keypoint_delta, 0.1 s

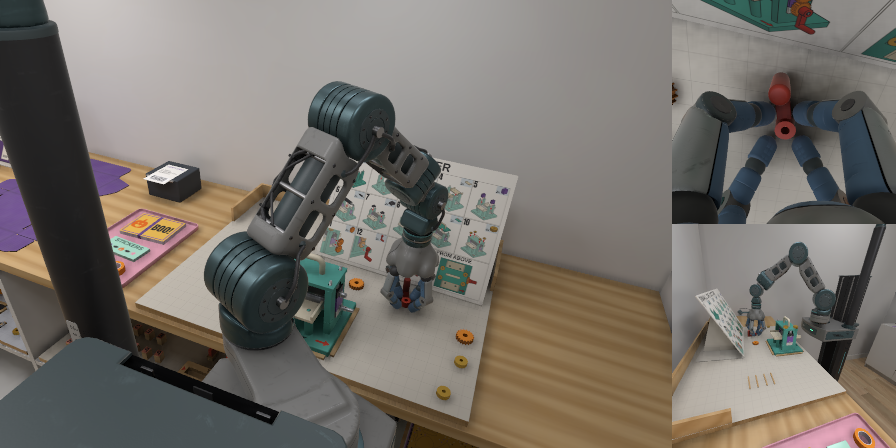R 186 675 795, 0 100 3, 53 3 -85, 30, tips 0 -24 157, 25 0 157, 0 25 158, -24 0 157. Base. Camera 711, 2 52 85, 100 -5 0

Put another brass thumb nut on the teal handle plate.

R501483497501500497497500504t500500500i500500500m500500500r499500501 B500500500
